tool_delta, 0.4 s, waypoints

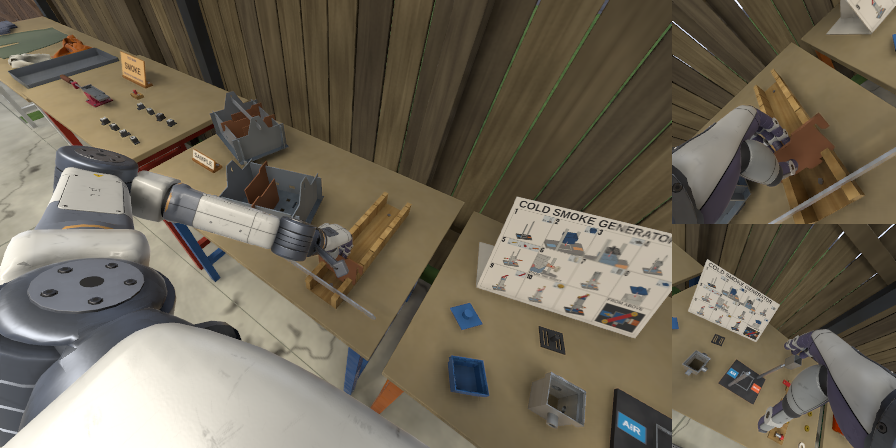R 563 210 -69, 0 100 0, 54 0 84, 96, tips 15 -12 123, 21 106 124, 4 106 125, -13 107 122, -28 104 102. L 7 603 388, 4 100 4, -65 6 -76, 19, tips 15 -30 125, 21 -63 126, 4 -64 125, -13 -63 122, -27 -65 109. Head 33 50. Camera 717, 0 77 64, 100 0 0

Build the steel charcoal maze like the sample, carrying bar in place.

R499499500500500500500 L500500501500500500492t500493500i500506500m500505500r500506500l500504500
